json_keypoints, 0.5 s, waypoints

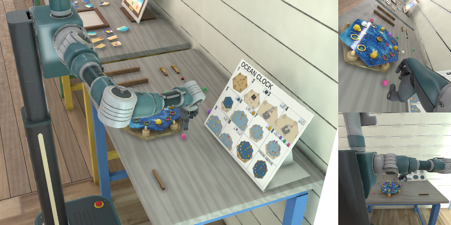R 413 -285 60, 1 -1 -100, 31 95 -1, 21, tips 17 22 106, 17 72 107, 7 43 74, -10 40 66, -22 39 60. Base. Camera -152 -1587 1049, 30 78 -55, 93 -36 0
{"arm": {"points": [411.4, -284.4, 179.7, 406.3, -304.9, 59.8, 419.1, -265.9, 59.6], "thumb": [17.0, 21.7, 106.4], "index": [17.0, 72.2, 107.2], "middle": [6.5, 43.3, 74.4], "ring": [-10.0, 40.2, 66.2], "little": [-21.6, 38.9, 59.6]}, "base": [0.0, 0.0, 0.000]}

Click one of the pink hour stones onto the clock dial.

{"arm": {"points": [413.9, -286.7, 164.0, 408.7, -307.8, 44.2, 421.8, -268.9, 43.8], "index": [17.0, 72.3, 107.2], "middle": [6.6, 43.3, 74.6], "ring": [-10.1, 40.2, 65.6], "little": [-20.8, 39.5, 59.7]}, "base": [-0.1, -0.1, 0.000]}
